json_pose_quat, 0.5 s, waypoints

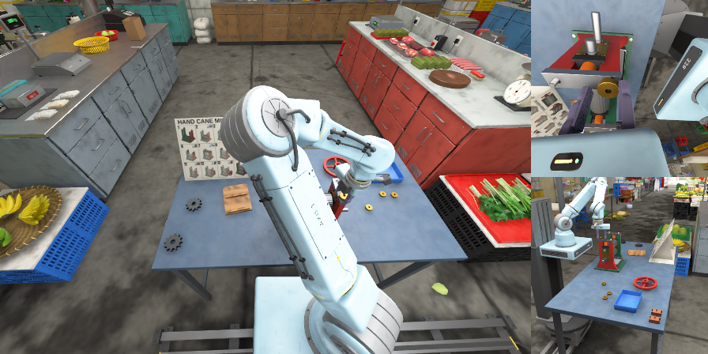R 381 -78 250, 0 -1 -100, -95 -30 0, 40. Base. Head 0 49. Camera 18 184 779, 65 0 -76, 0 -100 0
{"arm": {"position": [0.381, -0.078, 0.250], "rotation": [0.003, 0.808, -0.590, 0.001], "gripper": 0.040}, "base": [0.000, 0.000, 0.000], "head": [-0.002, 0.860]}

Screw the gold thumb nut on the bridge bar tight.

{"arm": {"position": [0.381, -0.084, 0.248], "rotation": [0.002, 0.878, -0.478, 0.003]}, "head": [-0.012, 0.861]}
